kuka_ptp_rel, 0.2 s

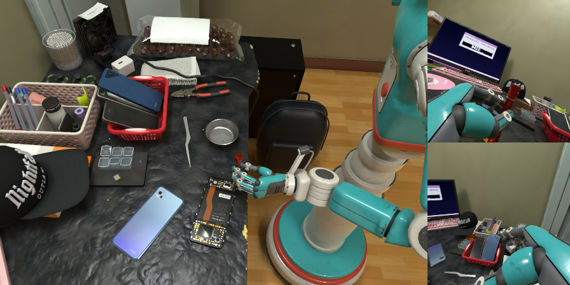R joints 84 44 -37 90 -89 71 -128, 422 -95 344, -5 79 -61, 99 10 5, 63, tips 10 -8 81, 14 69 82, 3 70 83, -8 70 80, -19 69 68. L joints -20 43 -13 115 97 45 10, 333 235 93, 92 -37 -9, -38 -88 -28, 6, tips 13 -26 81, 13 -43 84, 2 -41 84, -8 -38 80, -14 -26 40. Torso joints 298. Camera 300 585 632, 15 -59 -80, -96 -27 2

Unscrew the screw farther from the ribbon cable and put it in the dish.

L: PTP_REL {A1 2.25, A2 -6.67, A3 -0.90, A4 1.12, A5 3.16, A6 5.11, A7 -9.84}
L: GRIP(0.0)
